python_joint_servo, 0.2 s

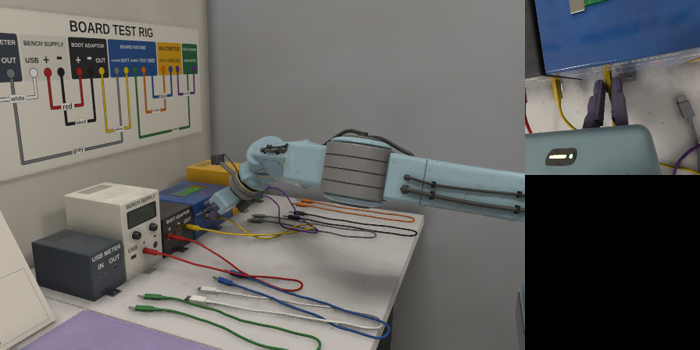R joints -26 80 -78 76 -45 -65 -48, 812 -70 51, 70 1 -72, 2 -100 1, 10. Torso joints 462. Base. Camera 279 797 393, 42 -88 -24, -90 -43 0
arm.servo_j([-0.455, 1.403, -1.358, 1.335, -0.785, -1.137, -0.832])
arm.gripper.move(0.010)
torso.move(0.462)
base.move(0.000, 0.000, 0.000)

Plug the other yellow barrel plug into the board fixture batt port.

arm.gripper.move(0.025)
